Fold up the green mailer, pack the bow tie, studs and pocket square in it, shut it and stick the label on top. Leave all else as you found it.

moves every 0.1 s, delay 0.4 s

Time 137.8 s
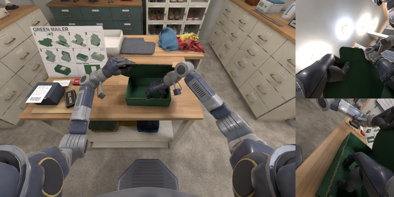C555 R511634345499600501401499510046t515515624i524577625m506575625r490541560l479540555e584608291 L479589362588517544471593522000t538434608i520432626m506456619r490457556l478458551e424623276 E500554

Rt500507500r500500499l501500499 L480495501t474513501i503501500m500497501r500500505l501501505e490497500
L462489500t484496501i502503501e484494499
Rt500507500i500496500m500499500r500501498 L468491500t489487500i501499501e489495500
Rt500509500i500494500m500497500r500501498l500501498 Lt492486499e495498501
Rr500501498 Lt495489499i500502499
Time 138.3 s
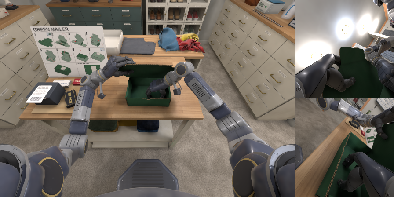C555 R511634345500600501401500510046t515515624i524577625m506575625r490541561l478540556e584607291 L479590362589517542472594520041t528485624i522426625m506434625r490460562l478460555e424623276 E500554

Rr500501497l500501498 Lt499488497i499509498m500505498r500500499l500499499
Rt500508500i500496500 Lt502476493i498517496m500512495r500500497l501500497
Rt500507500m500501500 Lt500501500i500500501m500499500r501500500l501500500
Rt500506500i500497500r500500501 Lt499505502i501498502m500496502r500500501l500500501
Rt500504500i500498500m500502500r500499502l501499501 L500500500499500500500t500497501i500501501m500499501r500500499l500499500
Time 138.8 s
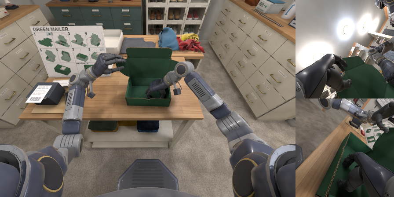C555 R511633345500600501401500510045t515516624i524577625m506574625r490542559l478541554e584607291 L468586361588517544471593521037t516481624i524424626m506433625r490460566l479461560e419622275 E500554

Rm500502500r500499503l501499502 L498495500494500499500t500502501i500501500m500498501r500500501l500500501
Rt500503500r500499503l501499503 L497490499488500499500t500501501i500501500m500498501
Rt500504500r500499503l500499503 L497489499484500498500r500500501
Rt500506500i499497500 L498489499482500498500
Rt500507500m501500500r500501500l501500500 L498489500482499498500m500499500
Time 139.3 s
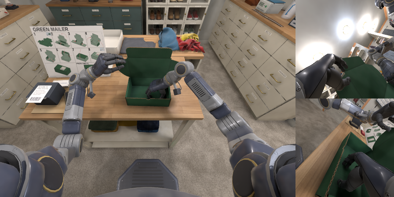C555 R511633345500600501401500510045t516516624i524578625m506574625r490542558l478541552e584607291 L468586361588517544471593521025t515472624i524431625m506435625r490460566l479461559e419622275 E500554

Rr500501498l500501499 L499489500483499498500
Rm500499500l500501498 L499490500483500498500
L499490501482500498500e489496497
Rr500500499 L500491501482499498500e487495497
L501490501483499498500e488494498
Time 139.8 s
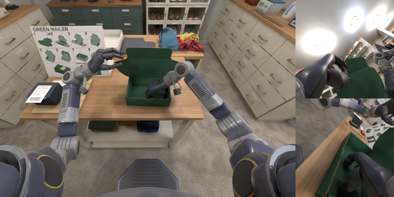C555 R511633345500600501401500510046t515515624i524577625m506575624r490541562l479540556e584607291 L466580360589526538474596493026t515473625i524432625m506433626r490460566l479461560e417622273 E500554

L501490501483500498500e488492500
Rm500501500 L501490501482500498500e487491501
Rt500506500 L501490501482499498500e486490501
L502490501483499498500e485488502
L502491502483500498500e484486503
